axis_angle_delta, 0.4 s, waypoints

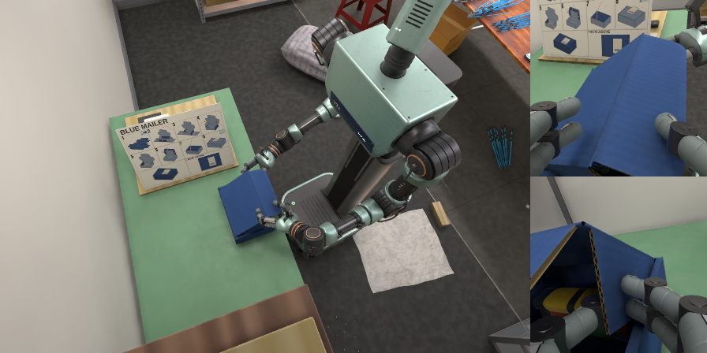R 435 -138 870, 94 29 -18, 25 -94 -22, 1, tips 0 -6 146, 12 10 146, -12 13 148. L 434 45 950, 24 -85 -48, -97 -15 -22, 62, tips 0 40 146, 12 -39 146, -12 -39 146. Base. Camera 642 365 2038, -22 -37 -90, -88 47 2

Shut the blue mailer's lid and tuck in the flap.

right position: 0.1 0.1 -0.2; rotation: 0.32 0.49 0.81 0.3; gripper: 0.0; thumb: 0.0 0.9 -0.4; index: 0.0 -0.5 -0.1; middle: 0.0 -1.2 -0.5
left position: 0.1 -3.0 -0.9; rotation: -0.28 0.84 0.46 5.5; gripper: 6.2; thumb: 0.0 0.0 -0.1; index: 0.0 0.0 0.0; middle: 0.0 -0.1 0.0
base: 0.0 0.0 0.0
